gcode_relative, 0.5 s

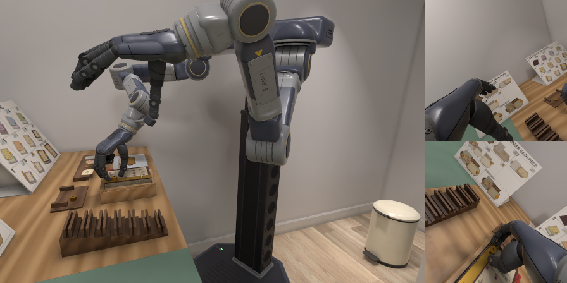R 502 -118 83, 0 0 -100, 100 -10 0, 25, tips 15 27 124, 24 66 126, 6 67 126, -10 40 66, -21 39 60. L 599 177 338, 20 -45 -87, -73 52 -44, 96, tips 15 12 123, 21 -106 124, 4 -106 125, -13 -107 122, -28 -104 102. Base. Camera 781 568 371, -69 -67 -25, -70 71 2

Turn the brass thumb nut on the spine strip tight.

T1 G91 G1 X-1.4 Y0.5 Z-0.7 A-0.3 B-0.3 C41.4 S25.2
T2 G91 G1 X0.1 Y-0.4 Z0.0
